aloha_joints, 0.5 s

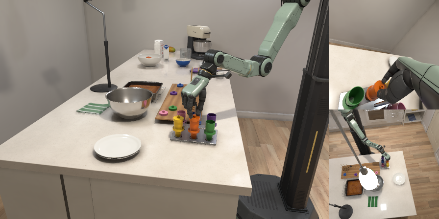R joints -44 28 82 2 -73 -2, 550 493 135, -1 0 -100, 69 72 0, 12, tips 19 34 149, 20 76 151, 8 54 77, -13 51 69. Torso joints 823. Base. Camera 496 1556 588, 16 -91 -38, -98 -17 0
[-0.772, 0.488, 1.424, 0.027, -1.268, -0.028, 0.10, 0.019, 0.034, 0.149, 0.020, 0.076, 0.151, 0.008, 0.054, 0.077, -0.013, 0.051, 0.069, 0.823, 0.000, 0.000, 0.000]

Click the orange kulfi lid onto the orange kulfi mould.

[-0.770, 0.480, 1.397, 0.030, -1.233, -0.031, 0.00, 0.020, 0.043, 0.147, 0.022, 0.067, 0.149, 0.008, 0.054, 0.077, -0.013, 0.051, 0.069, 0.823, 0.000, 0.000, 0.000]
